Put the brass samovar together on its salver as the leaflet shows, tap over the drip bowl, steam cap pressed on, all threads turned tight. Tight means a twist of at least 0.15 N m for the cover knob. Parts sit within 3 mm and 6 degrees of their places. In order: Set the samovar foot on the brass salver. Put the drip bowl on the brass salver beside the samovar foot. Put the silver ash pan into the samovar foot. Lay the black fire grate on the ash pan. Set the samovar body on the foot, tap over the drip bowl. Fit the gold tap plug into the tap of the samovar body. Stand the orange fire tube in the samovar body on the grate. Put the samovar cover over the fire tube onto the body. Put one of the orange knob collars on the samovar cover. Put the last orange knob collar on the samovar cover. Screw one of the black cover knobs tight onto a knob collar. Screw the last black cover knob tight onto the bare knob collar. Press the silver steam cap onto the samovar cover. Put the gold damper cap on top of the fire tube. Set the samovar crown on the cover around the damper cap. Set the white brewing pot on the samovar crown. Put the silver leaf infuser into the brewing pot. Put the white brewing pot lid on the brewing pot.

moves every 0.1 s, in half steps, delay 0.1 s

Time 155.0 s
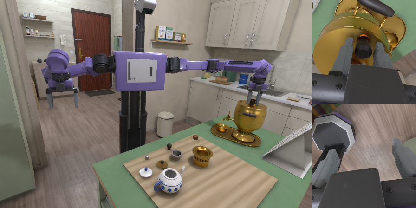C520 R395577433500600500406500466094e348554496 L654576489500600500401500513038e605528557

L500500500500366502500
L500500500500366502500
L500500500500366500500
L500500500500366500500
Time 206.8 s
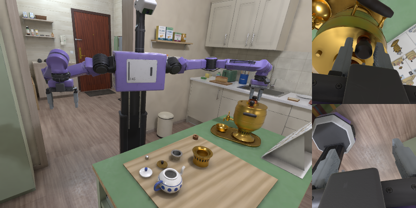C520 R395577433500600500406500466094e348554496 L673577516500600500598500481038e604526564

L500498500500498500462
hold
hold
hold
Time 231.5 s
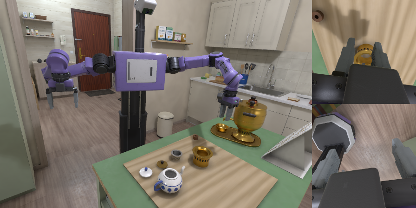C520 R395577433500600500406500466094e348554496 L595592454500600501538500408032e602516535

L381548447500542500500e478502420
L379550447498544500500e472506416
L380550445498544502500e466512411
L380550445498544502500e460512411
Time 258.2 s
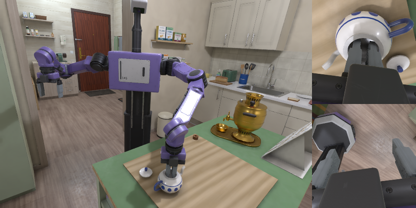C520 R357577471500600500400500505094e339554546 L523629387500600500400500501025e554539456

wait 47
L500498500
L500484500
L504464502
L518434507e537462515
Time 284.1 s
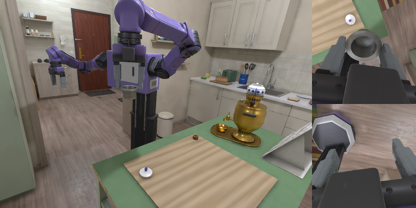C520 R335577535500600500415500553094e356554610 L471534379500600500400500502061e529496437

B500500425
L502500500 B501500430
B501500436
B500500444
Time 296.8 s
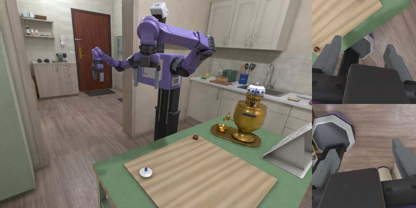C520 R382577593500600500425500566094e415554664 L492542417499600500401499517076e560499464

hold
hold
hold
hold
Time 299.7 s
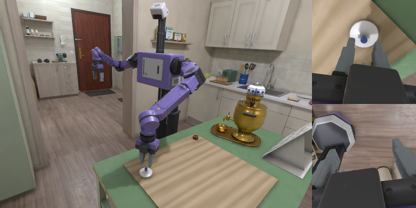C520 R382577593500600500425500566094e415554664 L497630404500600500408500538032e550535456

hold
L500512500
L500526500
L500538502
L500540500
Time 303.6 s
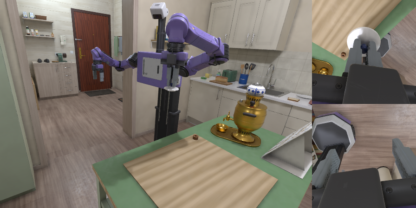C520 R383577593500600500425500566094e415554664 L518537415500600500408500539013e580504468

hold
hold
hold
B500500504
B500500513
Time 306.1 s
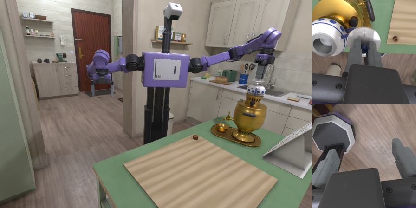C520 R430577480500600500403500478094e390553547 L653536487500600500414500448013e646504567

L498500498 B500500543
R498500502 B500500534
B500500525
L498500498 B500500515
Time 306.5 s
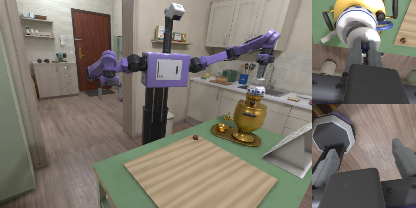C520 R441577471500600500405500467094e395553534 L662536502500600500420500440013e647504581

R496500502 L496500496
hold
L498498498
R500500500
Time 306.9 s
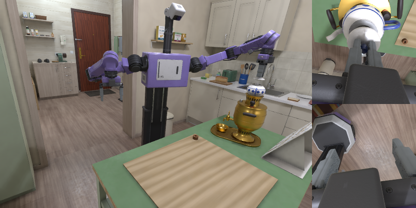C520 R441577470500600500406500466094e395554533 L663536503500600500421500439013e647504582

hold
hold
hold
hold
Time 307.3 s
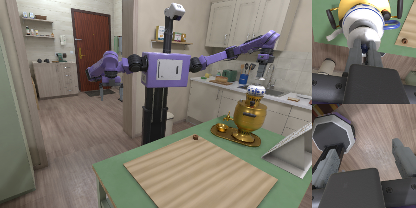C520 R442577471500600500406500467094e395553533 L663536503500600500421500439013e647504582

L498510502
L500518502
L500522504
L502518502
hold
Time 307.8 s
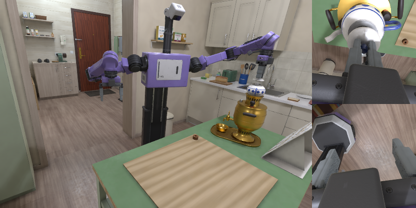C520 R441577471500600500406500467094e395553533 L663539503500600500421500439013e648506583

hold
hold
hold
L500514500
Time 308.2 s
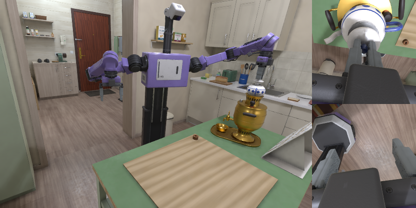C520 R441577471500600500406500467094e395553533 L663540503500600500421500439013e648506583

L500526500
L500532502
L500526502
hold
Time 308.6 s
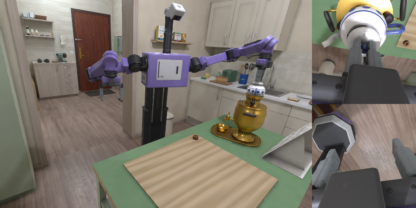C520 R442577471500600500406500467094e395553533 L663545503500600500421500439013e648508584

L500506500
hold
hold
hold
L500500500500500500515
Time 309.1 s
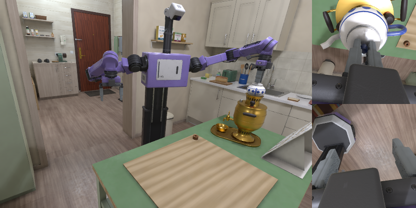C520 R441577471500600500406500467094e395553533 L663545503500600500421500439013e649508584

hold
hold
L500500500
L500492500
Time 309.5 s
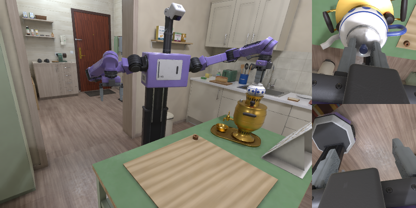C520 R441577471500600500406500467094e395553533 L663545503500600500421500439028e649508584

L500480500
L490468503
L469462508
L441468516
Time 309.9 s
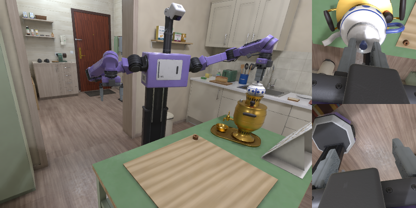C520 R442577470500600500406500467094e395553533 L661541504500600500421500439028e648506584

L412480524e500500526
L392492528
L381498532
L384500530500500500540
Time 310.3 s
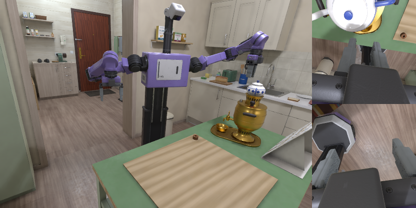C520 R441577471500600500406500467094e395553533 L645538508501600499421500439028e648506589

L394500528500500502540
L412500524502500502540
L431500517502500502537
L449502512e498496498
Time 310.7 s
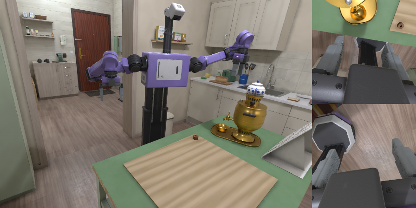C520 R441577471500600500406500467094e395553533 L629538512501600500421500439085e647505591

L465500508e502504498
L480502505e504508498
L492500503
hold
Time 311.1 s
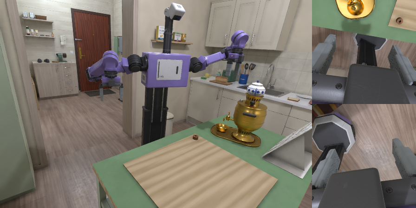C520 R441577471500600500406500467094e395553533 L624538513500600500421500439094e647505591

hold
hold
hold
hold
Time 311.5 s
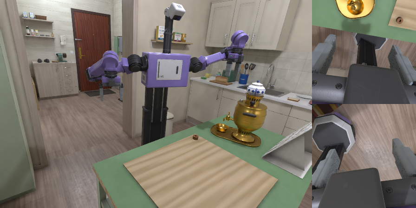C520 R441577471500600500406500467094e395553533 L624538514500600500421500439094e647505591

hold
hold
hold
hold
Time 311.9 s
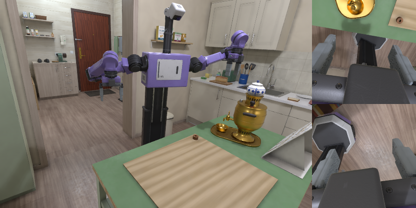C520 R441577471500600500406500467094e395553533 L624538514500600500421500439094e647505591

done
